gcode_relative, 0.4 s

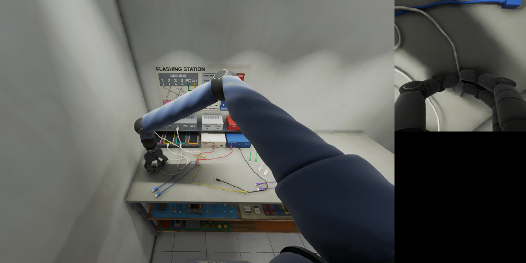R 697 169 2, 1 0 -100, -45 89 0, 4, tips 0 -16 158, 15 8 159, -15 14 160. Base. Camera 142 -15 762, 75 -12 -65, -15 -99 0

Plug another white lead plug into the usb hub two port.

G91 G1 X6.8 Y-1.8 Z33.3 A-0.4 B0.1 C-1.5 S0.0
M100 (thumb) 0.0 -1.5 1.1
M100 (index) 0.0 1.0 0.5
